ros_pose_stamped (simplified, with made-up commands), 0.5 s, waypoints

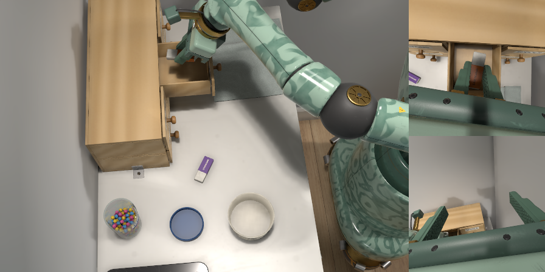R 553 -285 421, 97 -8 -22, -7 -100 6, 110. L 657 -108 183, 50 -9 -86, -17 -98 0, 21. Camera 617 507 1119, 1 -41 -91, -100 7 -4
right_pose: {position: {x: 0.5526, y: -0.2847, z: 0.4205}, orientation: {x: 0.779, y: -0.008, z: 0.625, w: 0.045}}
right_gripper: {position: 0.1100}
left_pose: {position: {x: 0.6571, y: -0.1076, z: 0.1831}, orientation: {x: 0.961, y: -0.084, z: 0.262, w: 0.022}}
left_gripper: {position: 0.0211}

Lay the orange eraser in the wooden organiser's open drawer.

right_pose: {position: {x: 0.5529, y: -0.2841, z: 0.4215}, orientation: {x: 0.779, y: -0.008, z: 0.625, w: 0.045}}
left_pose: {position: {x: 0.6588, y: -0.1076, z: 0.1169}, orientation: {x: 0.960, y: -0.085, z: 0.265, w: 0.023}}
left_gripper: {position: 0.0152}
